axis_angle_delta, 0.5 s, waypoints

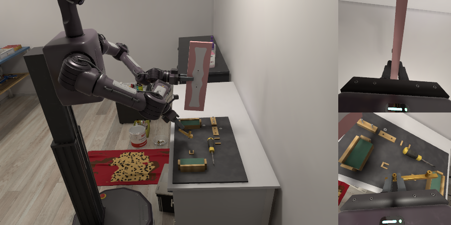R 482 17 107, 57 -10 -82, 24 -93 28, 11. L 575 161 321, 98 -17 -12, 17 99 0, 17. Base. Camera 320 -1122 863, 8 86 -50, 99 -13 -7

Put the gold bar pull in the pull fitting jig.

right position: 1.2 1.3 -1.7; rotation: 0.57 -0.13 -0.81 28.7; gripper: 0.0
left position: 0.0 0.0 0.1; rotation: -0.20 -0.98 -0.01 0.4; gripper: 0.0
base: 0.0 0.0 0.0
